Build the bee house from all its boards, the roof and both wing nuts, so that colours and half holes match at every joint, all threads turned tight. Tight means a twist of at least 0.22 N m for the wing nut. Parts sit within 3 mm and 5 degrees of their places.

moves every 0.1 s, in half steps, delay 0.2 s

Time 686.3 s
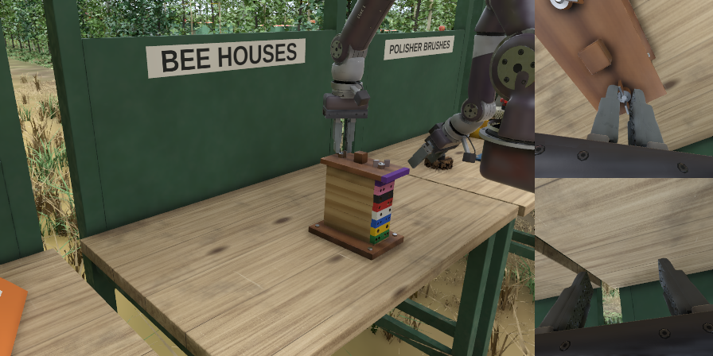C519 R608598569463577552418500442076e636485530 L541573509500600500400500496016e566465468

hold
L499492497500506500512
L499484497500506500513
L503468495
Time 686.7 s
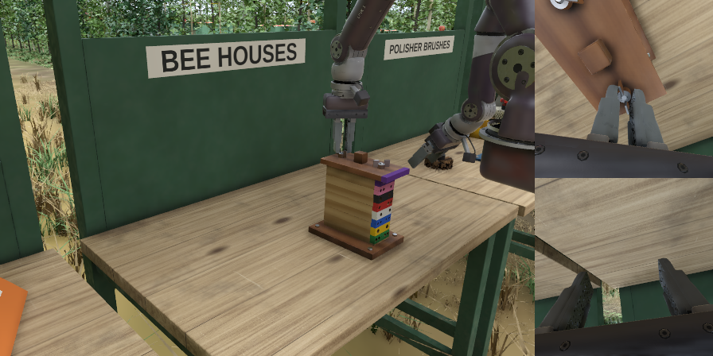C519 R608598569463577552418500442076e636485530 L541573509500600500400500497028e566465468

L509454489500502500518
L524452465
L538458441500500500516
L544464431
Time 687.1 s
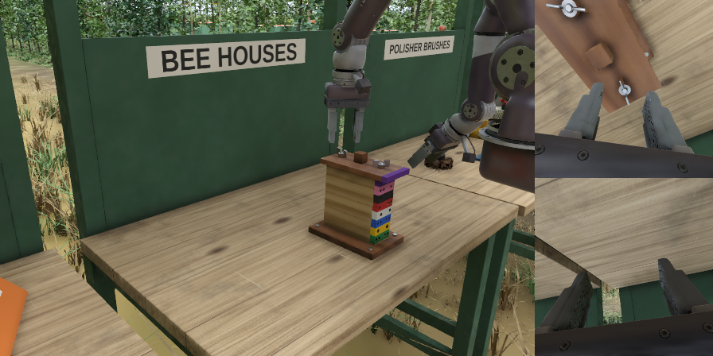C519 R608598569463577552418500442076e636485530 L542566507500600500400500499047e568461465

L544468431498500499507
L533476445
L522484464
L510492483
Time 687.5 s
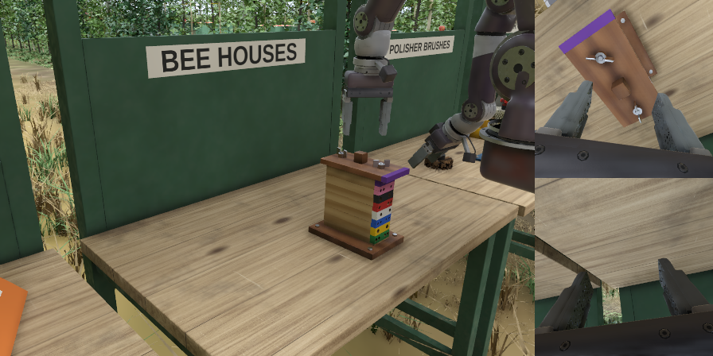C519 R608598569463577552418500442076e636485530 L551558493500600501400500499070e575451453

hold
hold
hold
hold
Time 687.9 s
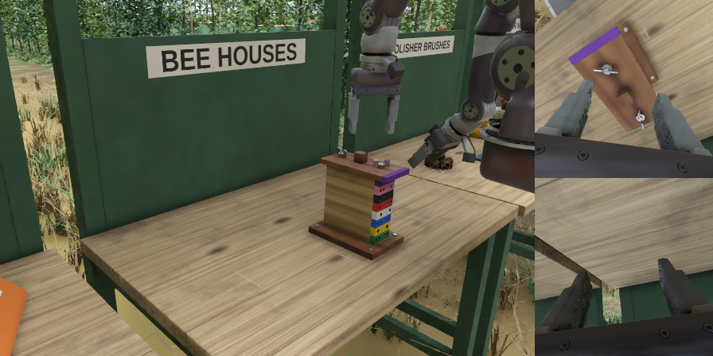C519 R608598569463577552418500442076e636485530 L553557490500600500400500499070e578448450

hold
hold
hold
hold
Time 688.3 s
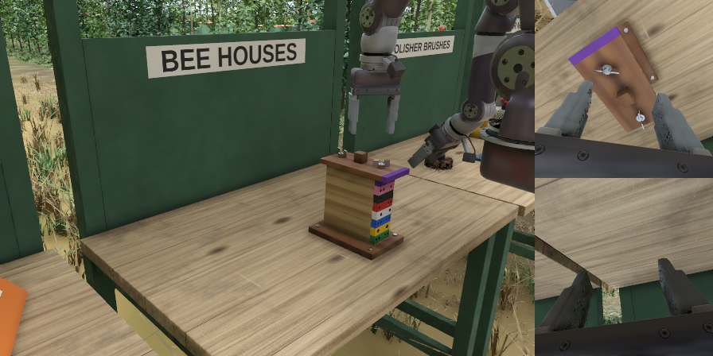C519 R608598569463577552418500442076e636485530 L553557490500600500400500499070e578448450

hold
hold
hold
hold
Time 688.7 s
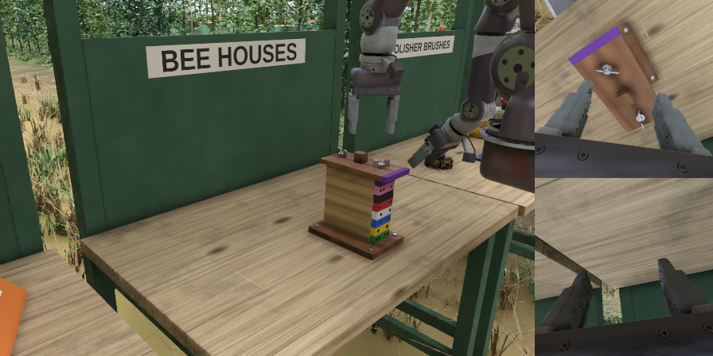C519 R608598569463577552418500442076e636485530 L553557490500600500400500499070e578448450

done
